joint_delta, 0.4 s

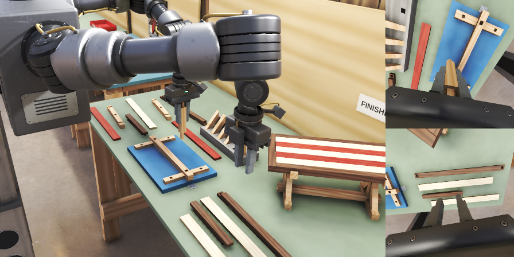R joints 112 56 -122 118 -72 4 -38, 442 -391 203, 0 0 -100, 12 -99 0, 28. L joints 99 -2 -114 94 -65 8 -78, 478 1 156, 0 0 -100, -99 -11 0, 19. Torso joints 822. Base. Camera -66 -1016 714, 44 77 -46, 87 -49 1

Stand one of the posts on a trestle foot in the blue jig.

R499500500498500501498500 L495605483667508422503481
